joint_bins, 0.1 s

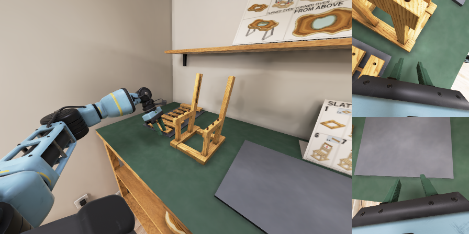R joints 104 57 -50 139 -108 96 57, 455 -214 150, 55 16 -82, 28 -96 -1, 52. L joints 120 73 -81 76 -67 86 -65, 542 482 90, 17 -44 -88, -94 -35 0, 36. Torso joints 343. Base. Head 43 26. Camera 202 62 434, 66 61 -44, 68 -73 0

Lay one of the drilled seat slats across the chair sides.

128 128 128 128 128 128 128 120 128 128 128 128 128 128 128 83 128 129 137 126 128 128
